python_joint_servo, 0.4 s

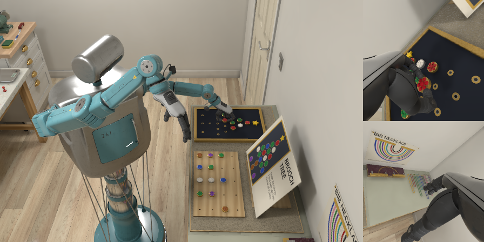R joints 122 -16 -54 37 55 -106 46, 505 56 621, 0 0 -100, 100 0 0, 96, tips 15 -12 123, 21 106 124, 4 106 125. L joints -43 27 56 94 49 -48 2, 124 671 53, 1 -1 -100, -69 -73 0, 14, tips 18 -26 107, 18 -66 108, 7 -45 63. Torso joints 457. Base. Camera 1201 -436 1386, -61 45 -65, 61 79 -3
right.servo_j([2.131, -0.272, -0.944, 0.651, 0.956, -1.852, 0.796])
right.gripper.move(0.096)
right.move_thumb(0.015, -0.012, 0.123)
right.move_index(0.021, 0.106, 0.124)
right.move_middle(0.004, 0.106, 0.125)
left.servo_j([-0.752, 0.463, 0.971, 1.642, 0.863, -0.829, 0.034])
left.gripper.move(0.014)
left.move_thumb(0.018, -0.026, 0.107)
left.move_index(0.018, -0.066, 0.108)
left.move_middle(0.007, -0.045, 0.063)
torso.move(0.457)
base.move(0.000, 0.000, 0.000)

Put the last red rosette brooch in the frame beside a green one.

right.servo_j([2.130, -0.271, -0.944, 0.653, 0.955, -1.853, 0.797])
left.servo_j([-0.761, 0.487, 1.011, 1.530, 0.914, -0.795, -0.011])
left.gripper.move(0.000)
left.move_thumb(0.018, -0.030, 0.105)
left.move_index(0.019, -0.061, 0.106)
